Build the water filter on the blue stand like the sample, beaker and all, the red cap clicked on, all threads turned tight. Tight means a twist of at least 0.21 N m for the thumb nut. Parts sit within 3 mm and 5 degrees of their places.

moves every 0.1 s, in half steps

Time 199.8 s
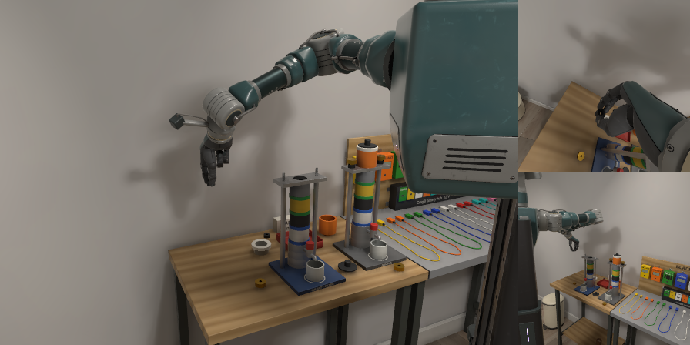C517 R470574490497600498473501596012t516535623i523561625m506562624r490542556l478541551e546498506

R616470553500554500500
R618468554501556498500
R618468554501558498500
R621470550498560499500
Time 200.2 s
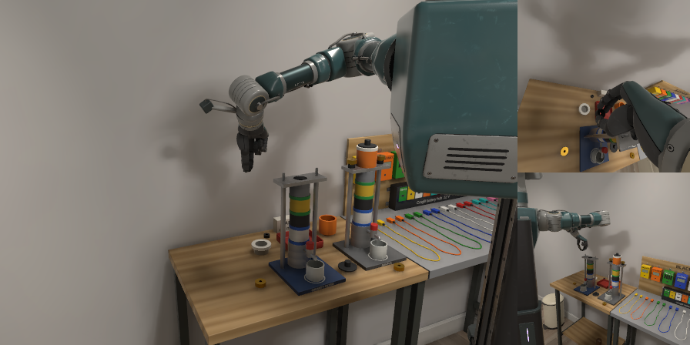C517 R493568502496600499511501599012t516535623i523561625m506562624r490542556l478541551e565500509

R625476542498560499500
R630484529501560498500
R628494515501560498500
R623502505501558498500
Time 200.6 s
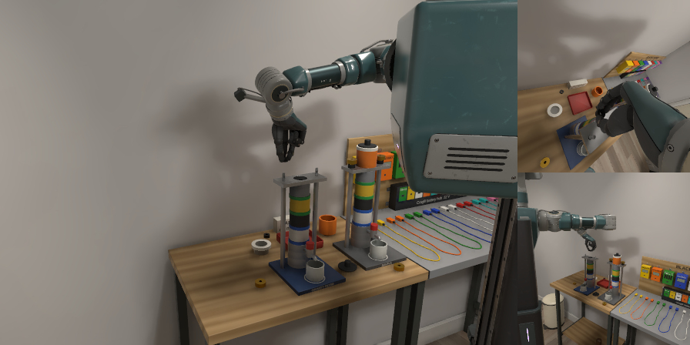C517 R518565509496600499550503586012t516535623i523561625m506562624r490542556l478541551e586505507

R608506499500550497500
R589506496501540498500
R561508497500528500500
R534514499
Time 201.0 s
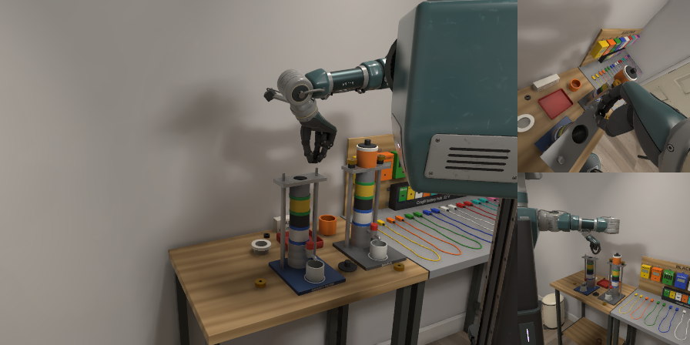C517 R537567509496600500573503568012t516535623i523561625m506562624r490542556l478541551e600508503

R514514498498506499500e510490497
Re500488500
R500502497501500498500
hold
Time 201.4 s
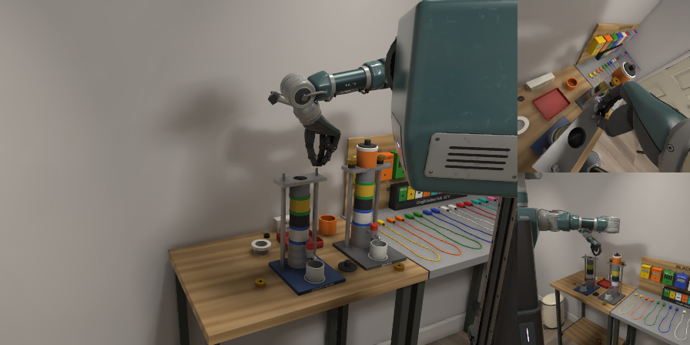C517 R538569509497600500575503566012t516535623i523561625m506562624r490542556l478541551e600507503

hold
R498500496t501514496i499491497r500501499l500501500
R497500495503500500500
R495500493
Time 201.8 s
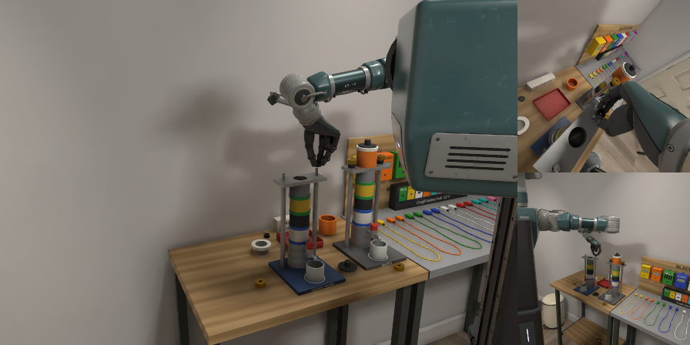C517 R538569509497600501575502566012t516534623i524561625m506562624r490543556l478541551e600507503

R497500495503500500500
R498502496502500501500
R500504497
R500510497
